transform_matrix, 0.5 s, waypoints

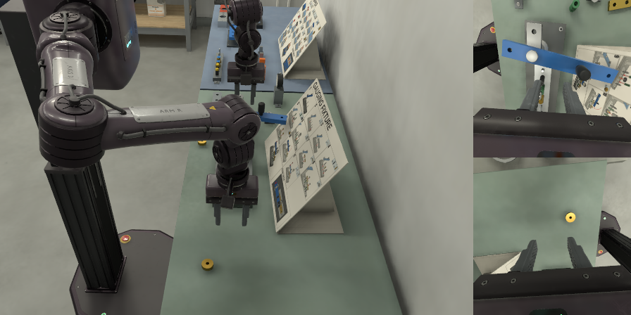R 410 -369 1044, 0 0 -100, -100 0 0, 50. L 440 108 1072, 0 0 -100, 100 -1 0, 36. Base. Camera 416 -1001 1754, 0 77 -64, 100 2 3
right matrix: 0.001 -1.000 -0.002 0.410 -1.000 -0.001 -0.003 -0.369 0.003 0.002 -1.000 1.044; gripper: 0.050
left matrix: 0.006 1.000 0.003 0.440 1.000 -0.006 -0.003 0.108 -0.003 0.003 -1.000 1.072; gripper: 0.036
base: 0.000 0.000 0.000

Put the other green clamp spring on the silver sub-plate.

right matrix: 0.001 -1.000 -0.002 0.411 -1.000 -0.001 -0.002 -0.370 0.002 0.002 -1.000 1.043
left matrix: 0.006 1.000 -0.003 0.479 1.000 -0.006 0.004 0.231 0.004 -0.003 -1.000 1.031
